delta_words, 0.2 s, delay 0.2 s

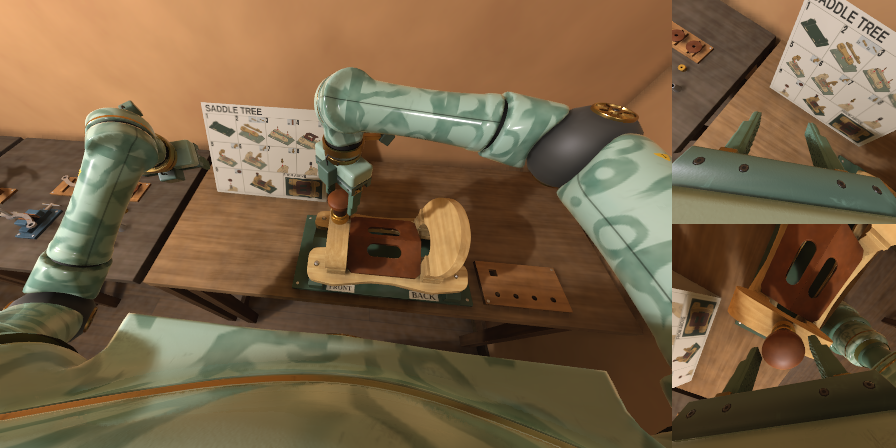R 11 381 316, -1 100 0, 61 0 -79, 66. L -353 378 410, -16 79 60, 96 0 27, 62. Base. Camera 653, 0 84 55, 100 0 0

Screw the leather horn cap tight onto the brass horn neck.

R near 1 tipaway 0 close 16 L right 0 B500500500
